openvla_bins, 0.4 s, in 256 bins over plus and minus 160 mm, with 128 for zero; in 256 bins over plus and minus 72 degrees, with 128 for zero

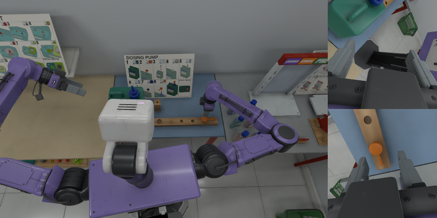R 238 2 1056, 0 44 90, 6 -90 44, 54. L -367 -88 807, 74 30 60, 49 36 -79, 94. Base. Camera 1096, 0 -44 -90

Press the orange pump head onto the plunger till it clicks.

133 146 142 128 127 126 148 128 128 128 128 128 128 255 128 128 128
